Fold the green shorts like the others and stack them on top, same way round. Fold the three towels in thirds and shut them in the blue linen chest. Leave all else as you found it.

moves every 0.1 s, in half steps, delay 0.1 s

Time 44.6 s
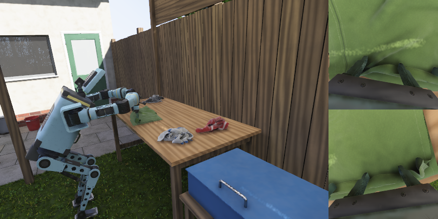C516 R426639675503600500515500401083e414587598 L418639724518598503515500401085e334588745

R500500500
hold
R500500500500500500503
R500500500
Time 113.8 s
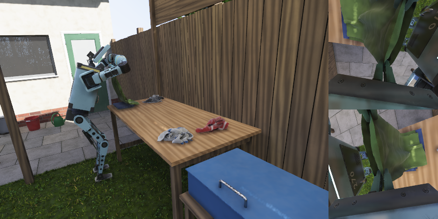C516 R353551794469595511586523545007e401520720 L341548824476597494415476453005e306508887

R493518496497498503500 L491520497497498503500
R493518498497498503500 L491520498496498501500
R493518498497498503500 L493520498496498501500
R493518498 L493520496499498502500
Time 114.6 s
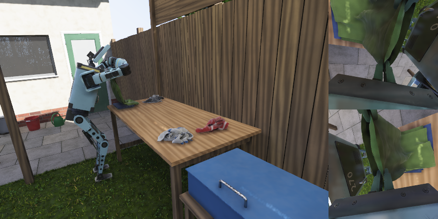C516 R350560793466594507584528547007e402526721 L337558822473596489417471452005e306514890

R496520499499498502500 L496522499
R498518499497498503500 L495520497499498502500
R499512498 L498512499
L498504501
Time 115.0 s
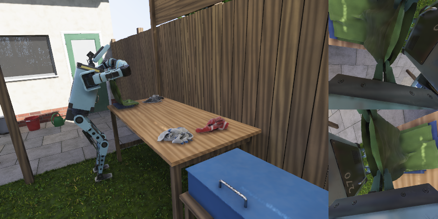C516 R350564793464593504583530547007e402528722 L336562822472595488418470451005e306515891

hold
R500498500
hold
hold
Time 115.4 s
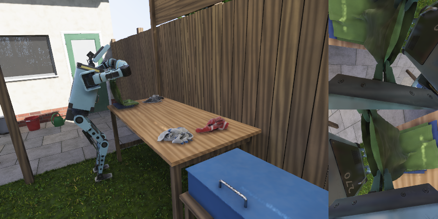C516 R349564793464593504583530547007e402529722 L336562822472595488418469451005e306516891

hold
hold
hold
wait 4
R498488499 L500488500499502502500
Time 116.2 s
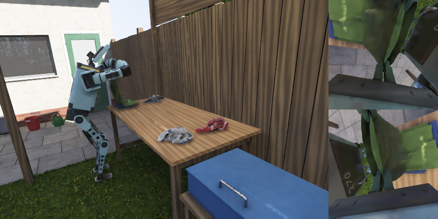C516 R349564793464593504583530547007e402529722 L336562822472595488418469451005e306516891

R498476499499502502500 L499476498497504505500
R497470497499504504500 L499472498497504505500
R494472495499504504500 L498474499499504504500
R493476496497502505500 L497476497499504504500
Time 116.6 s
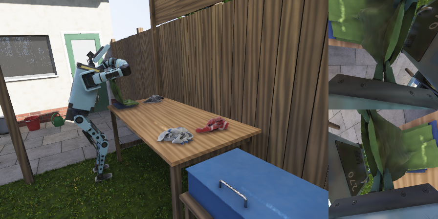C516 R349560793462593504583532546007e402527722 L336558822469594487418467453005e306515890

R493478496497502505500 L495478497497504505500
R492480494499502504500 L496480499497504505500
R491482492499502504500 L495482497
R489484491498502507500 L494484493498502507500
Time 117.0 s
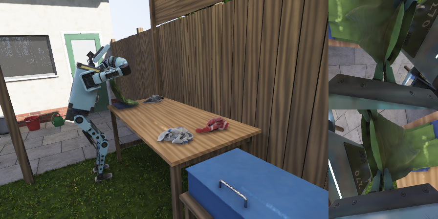C516 R347555792460591504583535544007e402525722 L335553822466593487418463456005e307513889

R487486491496502507500 L491486492497502509500
R484488490496502507500e499492496 L487488491497502509500
R482488489497500509500 L483488491498500509500e498488494
R480488487497500509500 L480488489498500509500e498492499
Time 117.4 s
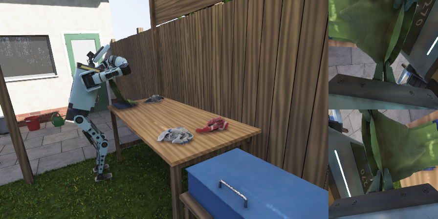C516 R345553790456590503582539542007e402524721 L334551820461591486419459458005e308513888

R480490487497502509500 L480490489496502507500e499496498
R488494493 L488496493497502505500
R495500497
hold
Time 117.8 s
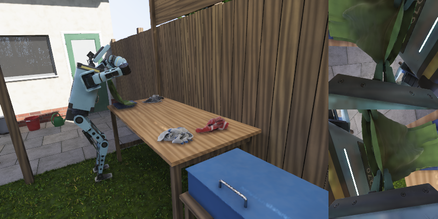C516 R341550787450587501580546540007e402525720 L329548818456588484421454459005e308511888

hold
hold
hold
hold
